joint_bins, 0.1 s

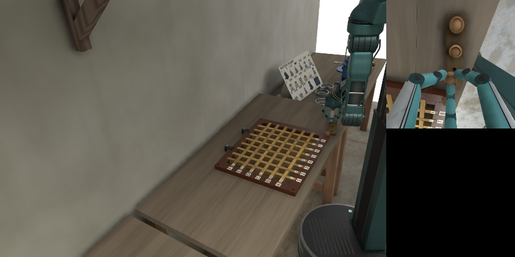R joints 102 -11 115 32 -80 126, 79 -280 62, 0 0 -100, -69 73 0, 19, tips 0 -17 151, 15 9 152, -17 10 151. Torso joints 810. Base. Camera 584 1371 1072, 16 -84 -52, -99 -11 -12

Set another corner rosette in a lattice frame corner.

110 131 127 122 132 141 45 128 128 128 128 128 128 128 128 128 128 128 128 128
